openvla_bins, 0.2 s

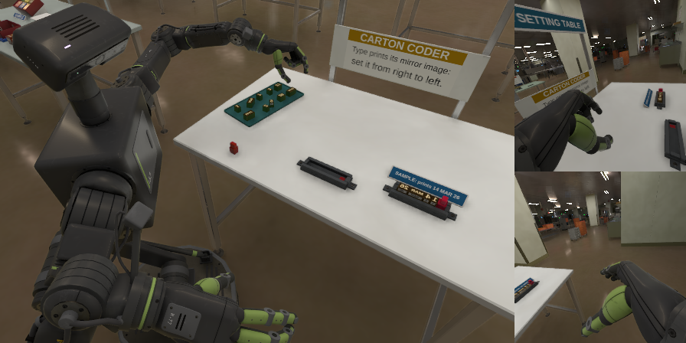R -2 183 442, 60 15 79, 73 29 -61, 96, tips 15 -12 123, 21 106 124, 4 106 125, -13 107 122, -28 104 102. L 126 -312 990, 45 85 27, -89 43 16, 29, tips 15 -16 124, 16 -77 125, 6 -44 74, -10 -40 66, -21 -39 60. Base. Camera 705, -3 -71 -70

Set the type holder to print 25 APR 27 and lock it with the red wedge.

128 128 128 128 128 128 255 128 128 128 128 128 128 128 128 128 128 128 128 128 128 128 123 115 164 163 143 146 64 128 130 128 127 130 128 128 128 128 128 128 128 128 128 128 128 128 128
